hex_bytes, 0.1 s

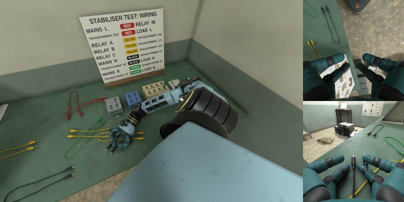R -183 591 192, -53 29 -80, -83 0 55, 33, tips 19 -24 109, 19 24 109, -19 17 131, -19 -16 131. L -522 287 -135, 0 100 0, 17 0 -99, 32, tips 19 24 109, 19 -24 109, -19 -17 131, -19 16 131. Base. Head -57 50. Camera 618, 0 77 64, 100 0 0

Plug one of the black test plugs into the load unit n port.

800800800800800800B578008008008008008008007CC7D980083F7D3800800800800800800B6E800800800800800800800800800800800800800800800800800
